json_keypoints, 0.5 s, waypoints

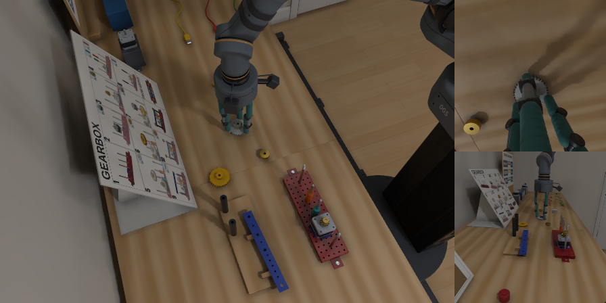R 497 -283 23, 0 0 -100, 51 -86 0, 42. Base. Camera 666 251 868, -12 -48 -87, -95 32 -5
{"arm": {"points": [497.3, -282.7, 143.4, 480.9, -256.5, 23.3, 512.6, -310.0, 23.4]}, "base": [0.0, 0.0, 0.000]}

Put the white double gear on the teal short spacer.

{"arm": {"points": [496.8, -282.6, 143.2, 491.0, -274.1, 23.2, 501.6, -292.1, 23.2]}}
